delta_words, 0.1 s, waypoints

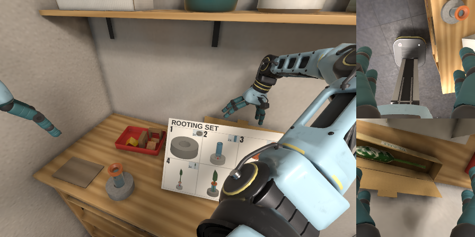R 265 386 557, -24 97 7, -97 -24 0, 112, tips 19 -76 125, 19 76 125, -19 76 125, -19 -75 126. L -301 210 210, 0 100 0, 57 0 82, 112, tips 19 66 131, 19 -66 131, -19 -66 131, -19 66 131. Base. Head -55 35. Camera 641, 0 58 82, 100 0 0

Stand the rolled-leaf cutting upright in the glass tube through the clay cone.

R right 26 down 22 away 6 tipnear 2 cw 7 tipright 4t500500500i500499501m500500501r500500500 L right 0 B499499500 E503500
